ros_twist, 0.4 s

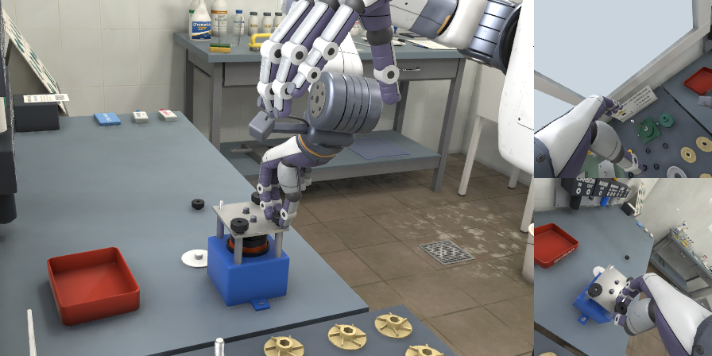R 485 -143 140, 0 0 -100, 7 -100 0, 16, tips 16 31 124, 24 61 125, 5 63 125, -10 42 56, -22 41 51. L 573 116 390, 0 0 -100, -100 0 0, 96, tips 15 12 123, 21 -106 124, 4 -106 125, -13 -107 122, -28 -104 102. Base. Camera 819 528 505, -39 -84 -38, -92 39 6

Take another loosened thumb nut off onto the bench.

right_twist: {linear: {x: -0.002, y: 0.002, z: 0.003}, angular: {x: 0.01, y: 0.01, z: 2.09}}
right_gripper: {position: 0.001}
right_thumb: {thumb_x: 0.000, thumb_y: 0.003, thumb_z: -0.001}
right_index: {index_x: 0.000, index_y: 0.000, index_z: 0.000}
right_middle: {middle_x: 0.000, middle_y: 0.000, middle_z: 0.000}
right_ring: {ring_x: 0.000, ring_y: 0.000, ring_z: 0.000}
right_little: {little_x: 0.000, little_y: 0.000, little_z: 0.000}
left_twist: {linear: {x: 0.000, y: 0.000, z: 0.000}, angular: {x: 0.00, y: 0.00, z: 0.00}}
left_gripper: {position: 0.096}
left_thumb: {thumb_x: 0.000, thumb_y: 0.000, thumb_z: 0.000}
left_index: {index_x: 0.000, index_y: 0.000, index_z: 0.000}
left_middle: {middle_x: 0.000, middle_y: 0.000, middle_z: 0.000}
left_ring: {ring_x: 0.000, ring_y: 0.000, ring_z: 0.000}
left_little: {little_x: 0.000, little_y: 0.000, little_z: 0.000}
cmd_vel: {linear: {x: 0.000, y: 0.000}, angular: {z: 0.000}}
